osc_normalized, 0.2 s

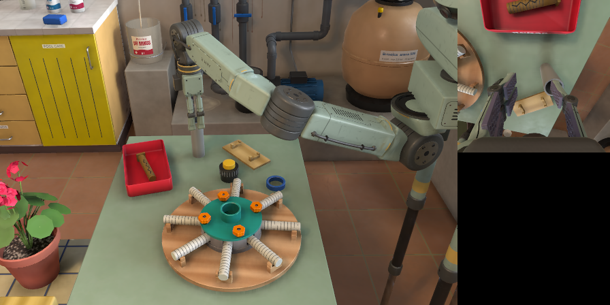R 789 -156 155, 0 0 -100, 30 -95 0, 57. Base. Camera 626 929 775, 5 -83 -56, -100 -4 -2

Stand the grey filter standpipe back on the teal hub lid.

[0.027, -0.170, 0.011, 0.000, 0.000, 0.000, 0.05, 0.000, 0.000, 0.000]
